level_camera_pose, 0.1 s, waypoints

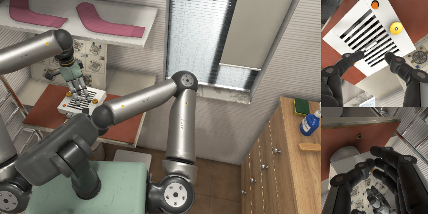R -339 807 573, -62 62 48, -78 -56 -29, 0, tips 0 -8 144, 23 3 146, 0 7 147, -23 2 146. L -349 772 729, 0 100 0, -51 0 86, 33, tips 0 26 145, 23 -102 129, 0 -25 146, -23 -101 130. Base. Camera 944, 2 77 63, 100 -2 0
R415702393438562548422444471000t500500500i500500500m500500500r500500500 L413693432500600500449500586033t500500500i500500500m500500500r500500500 B500500500

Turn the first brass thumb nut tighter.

R415702393438561548423443472000t500502499i500499500m500496499 L415693432500600500424500565034i500501501r500499499
